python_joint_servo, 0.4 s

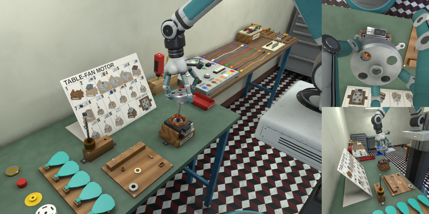R joints -12 32 104 3 58 -35, 520 106 236, -24 -1 -97, 69 70 -17, 80, tips 0 -47 146, 89 -29 145, 29 40 147, -28 39 146, -91 -29 145. Torso joints 798. Base. Camera 4 819 761, 54 -62 -57, -74 -68 4
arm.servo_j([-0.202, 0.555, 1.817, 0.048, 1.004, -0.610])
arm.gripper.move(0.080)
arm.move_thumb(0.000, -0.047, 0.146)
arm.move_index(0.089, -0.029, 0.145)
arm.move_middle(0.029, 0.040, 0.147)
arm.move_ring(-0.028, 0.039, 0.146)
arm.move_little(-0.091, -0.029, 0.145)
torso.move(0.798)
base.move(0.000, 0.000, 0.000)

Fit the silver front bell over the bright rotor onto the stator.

arm.servo_j([-0.201, 0.584, 1.817, 0.050, 0.976, -0.610])
arm.gripper.move(0.066)
arm.move_thumb(0.000, -0.026, 0.140)
arm.move_middle(0.018, 0.024, 0.142)
arm.move_ring(-0.018, 0.024, 0.142)
arm.move_little(-0.092, -0.029, 0.144)
